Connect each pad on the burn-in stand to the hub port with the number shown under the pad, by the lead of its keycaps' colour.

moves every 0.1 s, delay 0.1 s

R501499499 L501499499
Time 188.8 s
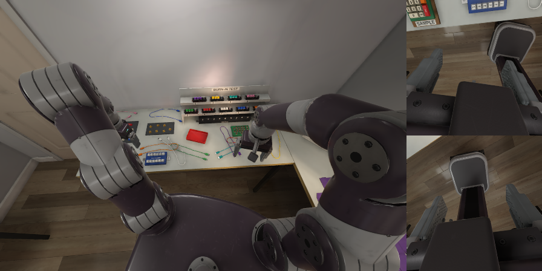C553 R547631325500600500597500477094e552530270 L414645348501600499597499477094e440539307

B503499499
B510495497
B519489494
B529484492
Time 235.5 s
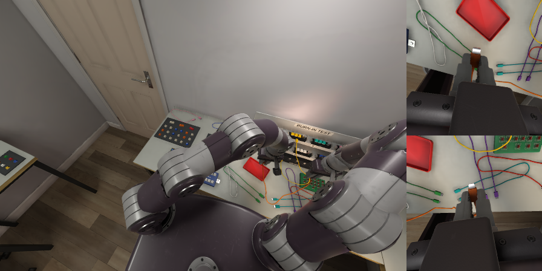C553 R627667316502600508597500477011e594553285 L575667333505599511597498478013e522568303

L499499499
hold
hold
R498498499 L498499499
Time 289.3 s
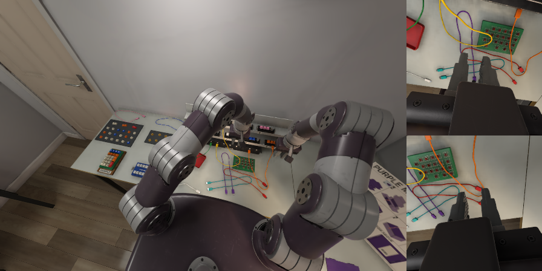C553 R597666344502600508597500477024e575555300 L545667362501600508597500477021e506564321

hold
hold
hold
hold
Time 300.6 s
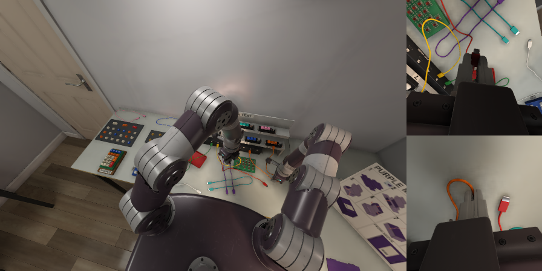C553 R608718330500600500448501415002e598592316 L533674338502600497420500441011e504557314

R502505501500498500500
R500500500500499499520
hold
R499499499500500500500
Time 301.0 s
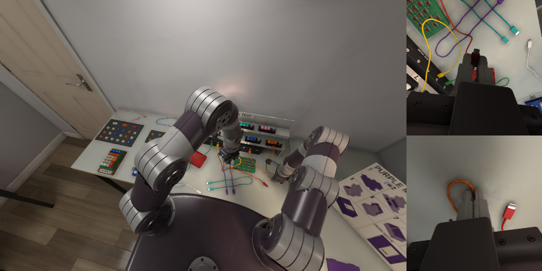C553 R609720331501600501450501414020e599595316 L533674338502600497420500441011e504557314

hold
R499497499
R498488499500501500500
R495479499500502499500
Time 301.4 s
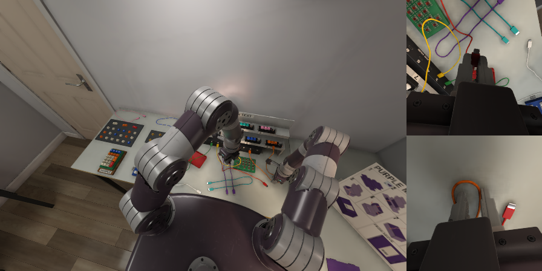C553 R609720330501600501450501414022e599595316 L533674338502600497420500441011e504557314

R489472496499506498500
R482471493498511497500
R476474490496515496500
R473479489495517496500
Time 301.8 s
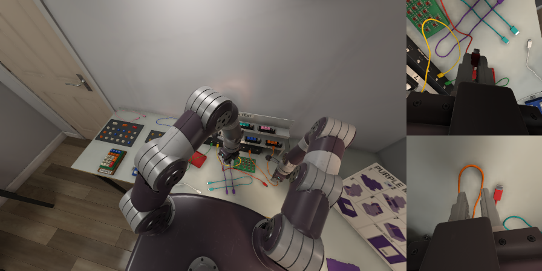C553 R604708329504600499440501420022e594585316 L533674338502600497420500441011e504557314

R474484488495517496500
R476487488496516496500
R483492491497511497500
R492496494
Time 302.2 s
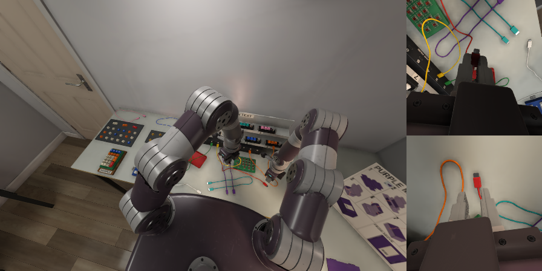C553 R594702325509599491423501436022e584577318 L533674338502600497420500441011e504557314

R497499497499502500500
hold
hold
R499501499
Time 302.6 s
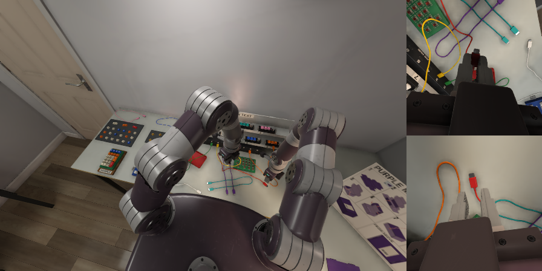C553 R593702324509599490421501438022e582576318 L533674338502600497420500441011e504557314

R499510500501499501500
R498521502503499503500
R499528503503499504500
R499529503503499503500
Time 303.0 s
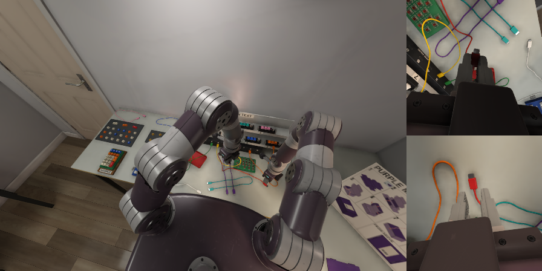C553 R593708325506599492422500437022e584581319 L533674338502600497420500441011e504557314

R500525501
R500519500502500501500
R499513499
R499510499
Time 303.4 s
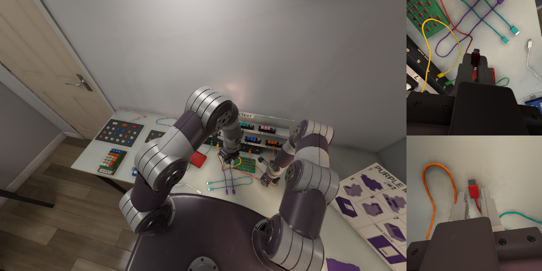C553 R593719326504600494422499437022e587591320 L533674338502600497420500441011e504557314

R500505500e497508496 Le501501501
R500502499e497504497
R499500499e499502499
R499499499500500500497
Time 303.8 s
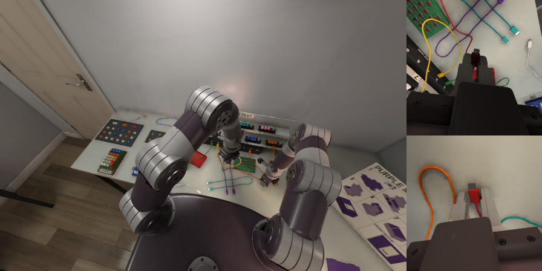C553 R594721326504600495423499437022e586595319 L533674338502600497420500441011e504557314

hold
R499500499500500499479
hold
R498499499500500500500
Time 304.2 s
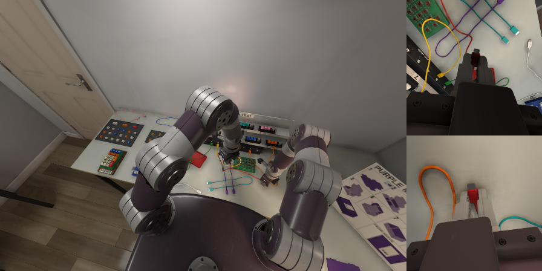C553 R594721326504600495422500437015e586595319 L533674338502600497420500441011e504557314

hold
hold
hold
hold
R499489499500499500500
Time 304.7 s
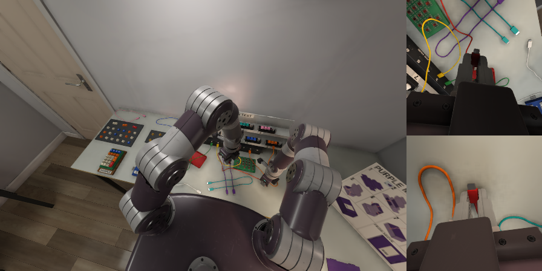C553 R593721326504600494422500437015e586595319 L533674338502600497420500441011e504557314

R498476500500497500500 L497500500500498500500
R495463501501489499500 L491499503500491500500
R490454502502481498500 L482499507500482500500
R486448504502473498500 L474499512500473499500
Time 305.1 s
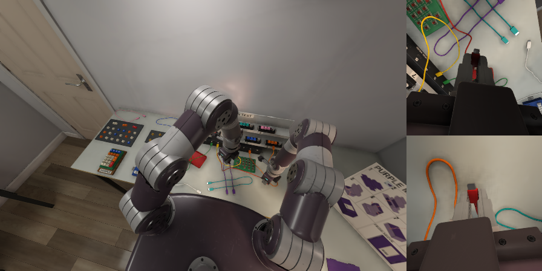C553 R593712326505600496427501431015e584586317 L531674339502600497423500436011e503557315

R483445505502467498500 L469498516500467499500
R482446506503465499500 L467497518500464500500
R482448508504464500500 L468496520500463500500
R480459510503466500500 L471496519500466500500
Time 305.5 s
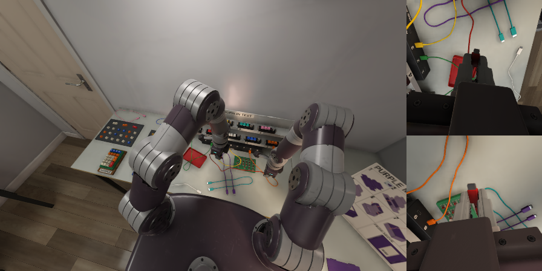C553 R587689330509600503464506407015e576564312 L520673345504600498459500409011e496555319

R477471513503469500500 L474496518500469500500
R472479519503470500500 L474495518500469500500
R463485526503467501500 L471495519500466500500
R456490531503464502500 L469495521501464500500
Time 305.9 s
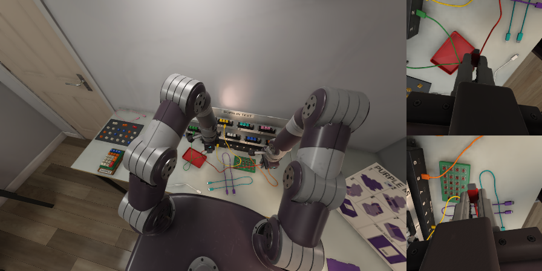C553 R578675336507599512510511401015e568552308 L509672354505600500507499400011e488554323

R453492534503463503500 L469495522501463500500
R452491535503463503500 L469495522501463500500
R451490536503463504500 L468495521501462500500
R451491536503463505500 L468494521501462500500
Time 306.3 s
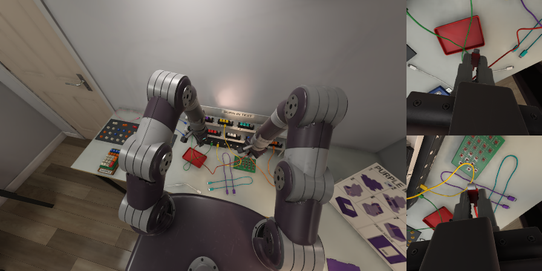C553 R559671350497599516558515420015e558552310 L496670363505600503558500418011e480554326

R452491534502464505500 L470494521501464500500
R456492531501467504500 L472495519500466500500
R464493525501473504500 L477496516501472500500
R476495516501481503500 L484497510501481500500
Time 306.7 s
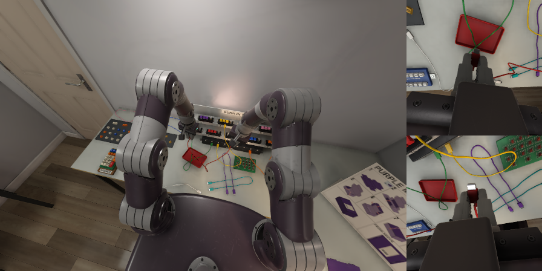C553 R539667365483598513589520460015e551557314 L483668373503600506592500460011e473554329

R489497507
L499499499500498500500
hold
hold
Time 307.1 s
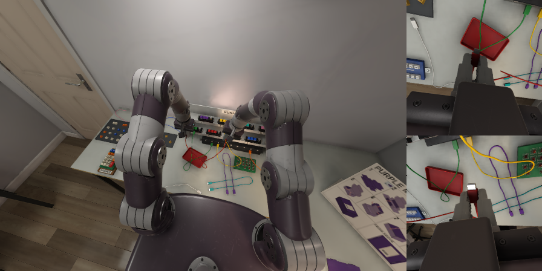C553 R533666369479597511594523476015e549559316 L479667375502600507597500476011e471554330

L501499499
hold
R501500499 L502498499
R502500499
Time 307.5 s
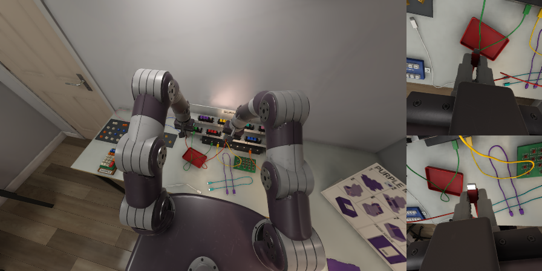C553 R533666369479597511594523476015e549559316 L479667375502600506597500476011e471555330

hold
hold
hold
hold
R500511500
